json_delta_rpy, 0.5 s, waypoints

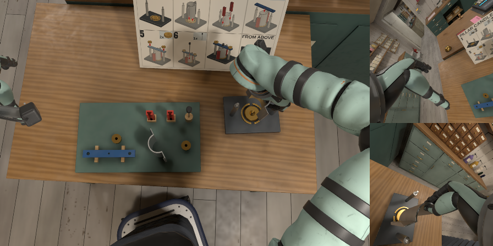R 378 -457 1049, 10 3 -99, -70 -71 -9, 0, tips 12 33 104, 18 41 105, 3 44 104. L 467 29 1350, 0 0 -100, -100 0 0, 81, tips 13 10 103, 18 -89 104, 3 -90 105. Base. Camera 226 -174 1829, 21 -7 -98, -32 -95 0

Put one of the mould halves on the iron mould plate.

{"right": {"position": {"x": -5.6, "y": -13.8, "z": -65.5}, "rotation": {"roll": -0.4, "pitch": -0.4, "yaw": -4.6}, "grip": 0.01, "thumb": {"thumb_x": 2.5, "thumb_y": 14.0, "thumb_z": -5.3}, "index": {"index_x": -1.0, "index_y": -7.3, "index_z": -2.6}, "middle": {"middle_x": 0.5, "middle_y": -3.2, "middle_z": -1.4}}, "left": {"position": {"x": 0.3, "y": 0.7, "z": -0.1}, "rotation": {"roll": 0.3, "pitch": 0.3, "yaw": 0.0}}, "base": {"forward": 0.1, "left": 0.0, "turn_left": 0.0}}
